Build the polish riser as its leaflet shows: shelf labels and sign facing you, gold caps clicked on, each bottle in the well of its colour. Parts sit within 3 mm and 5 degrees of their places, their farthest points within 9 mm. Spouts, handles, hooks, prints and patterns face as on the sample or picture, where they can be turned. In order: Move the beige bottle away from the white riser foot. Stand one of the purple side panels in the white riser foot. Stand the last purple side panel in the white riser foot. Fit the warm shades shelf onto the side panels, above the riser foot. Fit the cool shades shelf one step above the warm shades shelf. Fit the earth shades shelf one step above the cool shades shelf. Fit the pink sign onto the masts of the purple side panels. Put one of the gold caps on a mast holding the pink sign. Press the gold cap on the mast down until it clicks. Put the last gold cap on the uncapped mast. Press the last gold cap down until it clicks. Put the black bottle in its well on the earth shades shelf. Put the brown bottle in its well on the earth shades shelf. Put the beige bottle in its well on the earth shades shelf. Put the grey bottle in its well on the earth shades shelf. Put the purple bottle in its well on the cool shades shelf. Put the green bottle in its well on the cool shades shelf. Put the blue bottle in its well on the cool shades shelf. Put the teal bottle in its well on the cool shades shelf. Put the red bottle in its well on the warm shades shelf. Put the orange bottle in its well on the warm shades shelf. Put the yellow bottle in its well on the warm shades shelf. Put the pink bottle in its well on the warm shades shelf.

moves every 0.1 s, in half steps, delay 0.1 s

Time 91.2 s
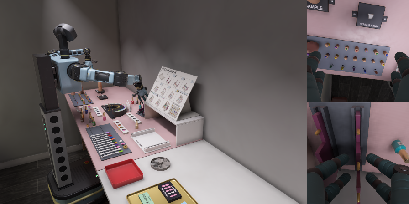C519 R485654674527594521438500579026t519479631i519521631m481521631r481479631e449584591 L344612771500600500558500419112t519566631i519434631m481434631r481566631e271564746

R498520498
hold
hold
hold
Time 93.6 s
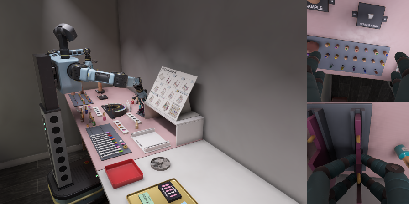C519 R485658674527594521438500578000t519493629i519509631m481509630r481493631e449586591 L344612771500600500558500419112t519566631i519434631m481434631r481566631e271564746

R485430488
R489452491
R493474493
hold
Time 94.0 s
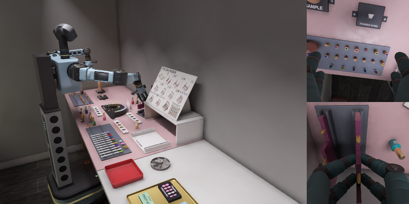C519 R483647673527594521438500578000t519493629i519509631m481509630r481493631e449581588 L344612771500600500558500419112t519566631i519434631m481434631r481566631e271564746

hold
hold
hold
R486472486
R471442472502502500500
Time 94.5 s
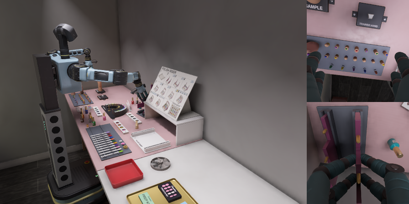C519 R482646672527594521438500579000t519493629i519509631m481509630r481493631e449581588 L344612771500600500558500419112t519566631i519434631m481434631r481566631e271564746

R454406450
R444384431
R439376408500504502500
R439382390
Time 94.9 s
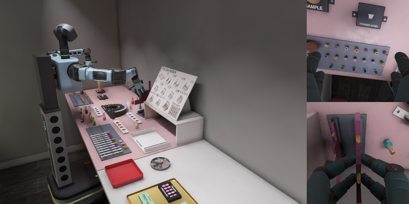C519 R477634666527594522439500579000t519493629i519509631m481509630r481493631e448576579 L344612771500600500558500419112t519566631i519434631m481434631r481566631e271564746

R445398370498504502500t500534472
R453418355498504500500
R465444341498506500500
R474468332
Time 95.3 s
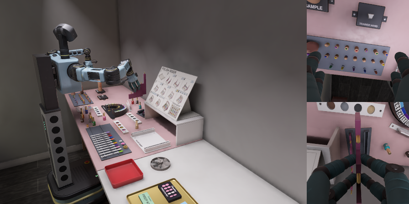C519 R468617647528594521440500580000t519493629i519509631m481509630r481493631e440572560 L344612771500600500558500419112t519566631i519434631m481434631r481566631e272565746

R487490325498506502500
R497506324500506502500e358516388
R509518324500506502500e356520408 Le500496500
R519526325500506502500e361522431
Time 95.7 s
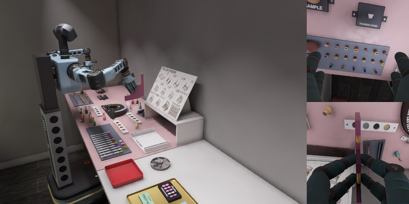C519 R465613620528594520443500582000t519493629i519509631m481509630r481493631e420573539 L344612771500600500558500419112t519566631i519434631m481434631r481566631e272565746

R529532328498506500500e373518448
R536538331498506500500e395516467
R546542332e422510480
R554546335498504500500e443506487
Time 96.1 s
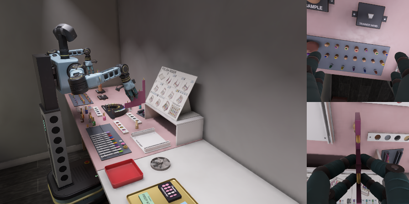C519 R470618593528594520445499584000t519493629i519509631m481509630r481493631e399576529 L344612771500600500558500419112t519566631i519434631m481434631r481566631e272564746

R560552338498504500500e468506494
R565554343498506500500e492508499
R567556343
R563560344498506498500
